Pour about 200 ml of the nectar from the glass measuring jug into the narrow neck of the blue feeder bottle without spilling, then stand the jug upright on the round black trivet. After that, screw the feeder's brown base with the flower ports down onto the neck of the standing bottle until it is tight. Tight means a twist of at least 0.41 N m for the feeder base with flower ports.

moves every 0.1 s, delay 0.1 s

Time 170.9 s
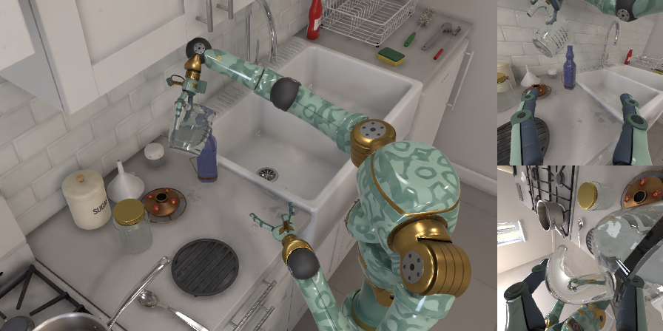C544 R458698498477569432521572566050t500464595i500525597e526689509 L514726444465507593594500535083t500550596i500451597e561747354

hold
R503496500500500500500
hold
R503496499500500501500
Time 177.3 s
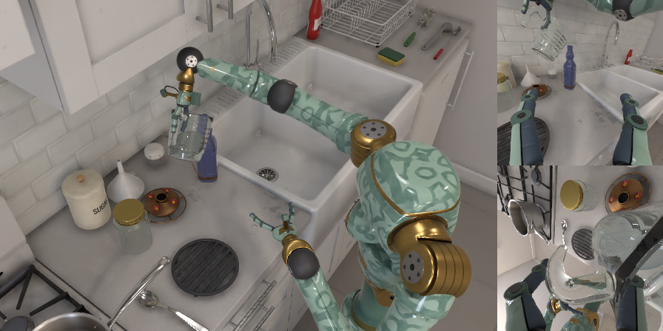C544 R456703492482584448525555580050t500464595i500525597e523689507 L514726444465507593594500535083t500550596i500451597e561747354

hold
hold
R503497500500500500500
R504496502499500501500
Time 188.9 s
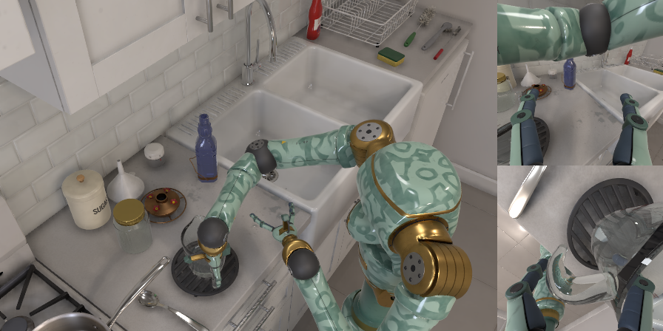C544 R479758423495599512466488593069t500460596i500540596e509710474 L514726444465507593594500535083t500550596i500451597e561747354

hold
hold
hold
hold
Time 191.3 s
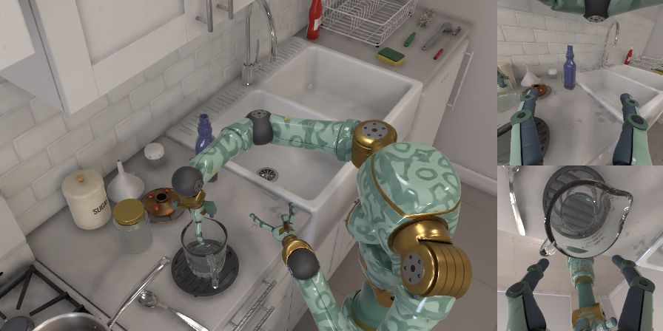C544 R475732437521598503528491595068t500461596i500539596e508693483 L514726444465507593594500535083t500550596i500451597e561748354

R497496516498518495500
R497497516497518496500
R498498516497518496500
R498500516497518496500
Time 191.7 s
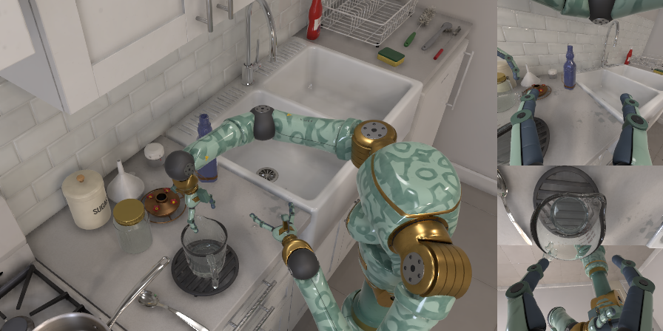C544 R473731444527596494550492586068t500461596i500539596e510694487 L514726444465507593594500535083t500550596i500451597e561748354

R498501516496518496500
R498501516496517497500
R498502516496517497500
R498502516496518497500
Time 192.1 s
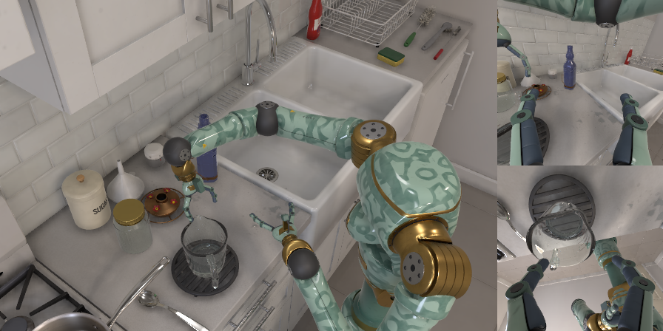C544 R472732451529594481571493570068t500461596i500539596e513695492 L514726444465507593594500535083t500550596i500451597e561748354

R499503516495518497500
R499503516495518498500
R499502516495518498500
R499502516495518498500
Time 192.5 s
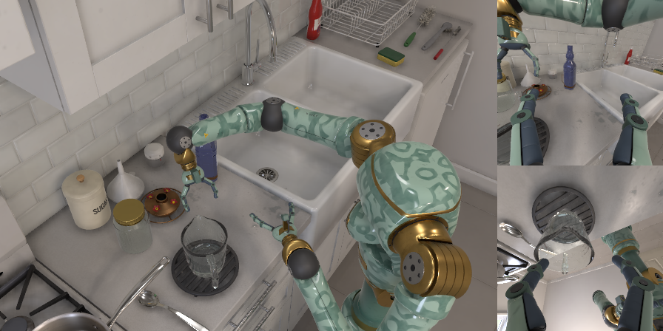C544 R470734459525590464589494545068t500461596i500539596e518697500 L514726444465507593594500535083t500550596i500451597e561748354

R499503516495518499500
R499503516495518499500
R499503516495518499500
R498502516495518500500
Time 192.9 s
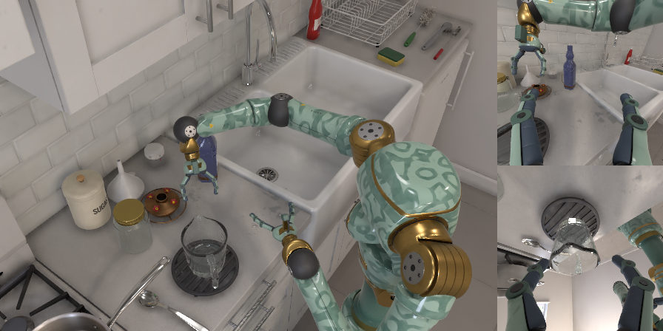C544 R469735466514586452598494519068t500461596i500539596e523698506 L514726444465507593594500535083t500550596i500451597e561748354

R499503515495517501500
R499503515495517501500
R499503515494518501500
R499504515494518501500
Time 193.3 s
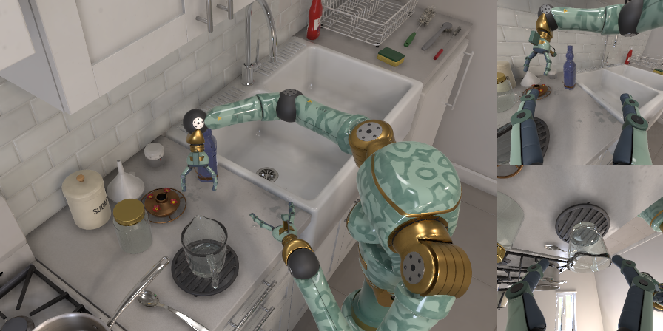C544 R468737473501583444600496496068t500461596i500539596e528698510 L514726444465507593594500535083t500550596i500451597e561748354

R499505514495518501500
R499505513495518502500
R499506513495518503500
R499507513496518503500
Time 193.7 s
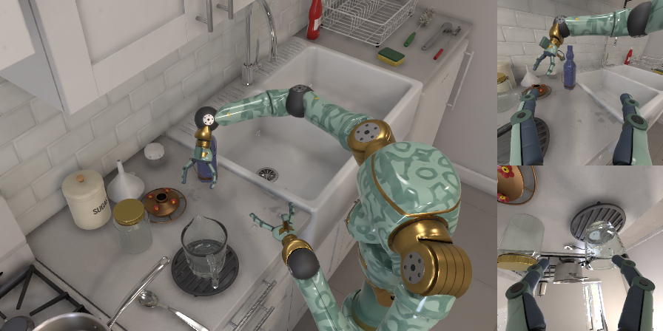C544 R466739479483577439595497469068t500461596i500539596e535699515 L514726444465507593594500535083t500550596i500451597e561748354

R498508512496518503500
R498508511496518503500
R498509511496518503500
R498510510496518504500
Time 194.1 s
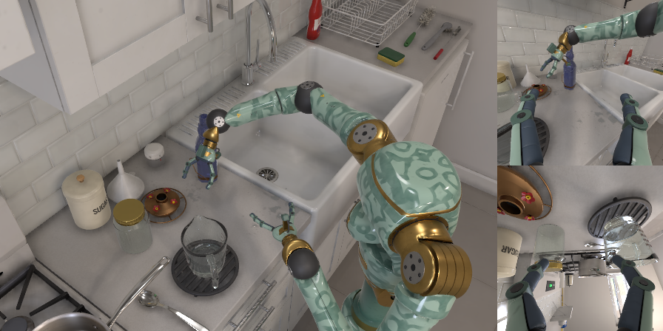C544 R464744486460572443581498441068t500461596i500539596e542698519 L514726444465507593594500535083t500550596i500451597e561747354

R498511510496518505500
R498511509497517505500
R498511510497518504500
R498512509497518504500
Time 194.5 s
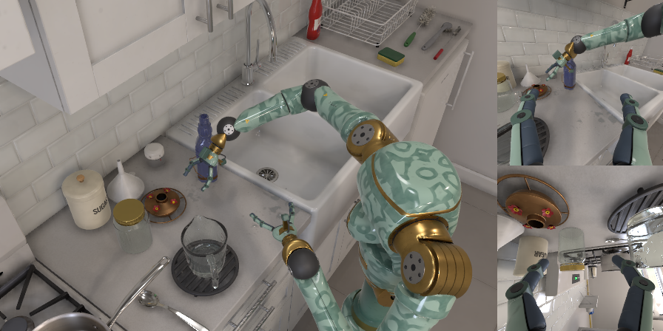C544 R462749491441565453562499421068t500461596i500539596e546698521 L514726444465507593594500535083t500550596i500451597e561747354

R497512509498518505500
R497511509499517505500
R498508507499514504500
R499505504499510503500
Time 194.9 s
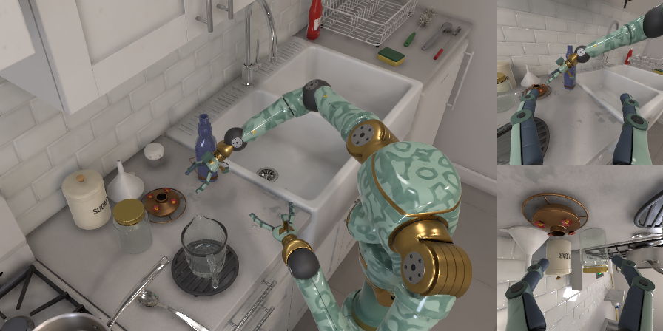C544 R460754495427560468540500409068t500461596i500539596e546698521 L514726444465507593594500535083t500550596i500451597e561747354

R500504502499508503500
R500504501499507502500
R500505502499508502500
R499506504499511503500
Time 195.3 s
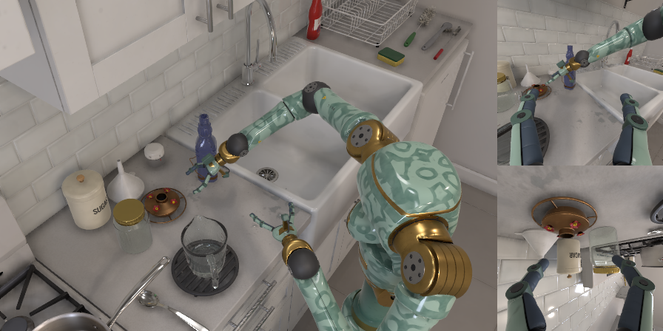C544 R460757496422557475530499405068t500461596i500539596e547702521 L514726444465507593594500535083t500550596i500451597e561747354

R498506505500512504500
R499505505500510504500
R500503504500507502500
R501501502
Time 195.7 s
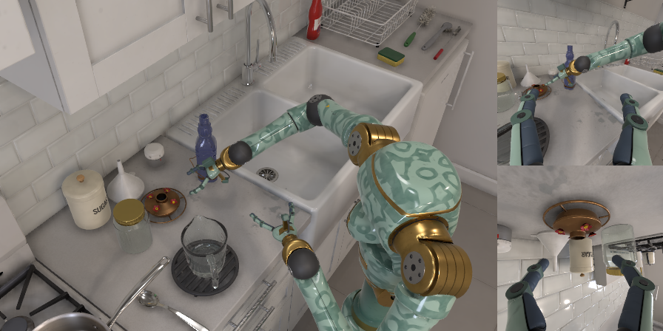C544 R459759499417553486517500401068t500461596i500539596e550709520 L514726444465507593594500535083t500550596i500451597e561747354

hold
hold
hold
hold
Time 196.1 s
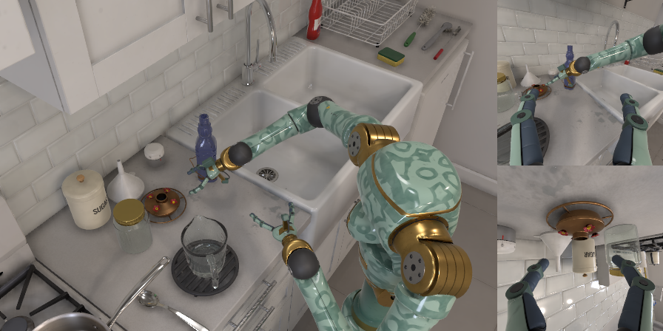C544 R458759499416553487515500401068t500461596i500539596e550710519 L514726444465507593594500535083t500550596i500451597e561747354

R502498498
hold
hold
R498501498t500502500i500495500
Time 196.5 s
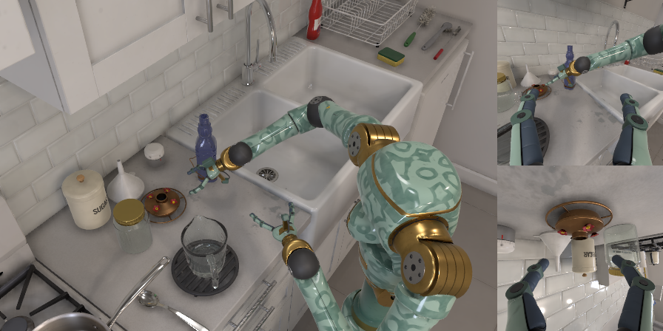C544 R458759499416553487515500401068t500461596i500539596e551710519 L514726444465507593594500535083t500550596i500451597e561747354

R493504497t500510500i500494500
R488507496i500494500
R485510496t500505500i500494500e487515487
R483511496t500498500e485516485
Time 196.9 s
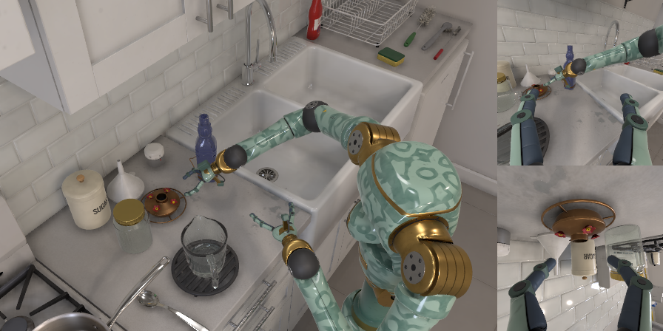C544 R454762498416553487515500401053t500469596i500533596e548713517 L514726444465507593594500535083t500550596i500451597e561747354

R483510496t500498500e483511486
R484509496t500501500e481506487
R485509496t500499500i500498500e481503487
R487508496t500507500i500488499e482501487
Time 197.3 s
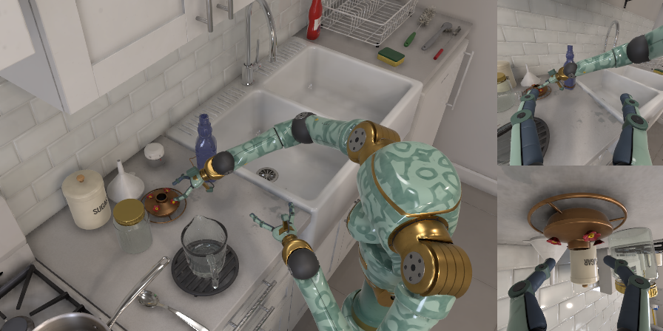C544 R446767497416553487515500401051t500468596i500530596e541718511 L514726444465507593594500535083t500550596i500451597e561748354

R488507497t500502500i500499501e482499487
R490507497e482497488
R490506497t500499500
R492505497
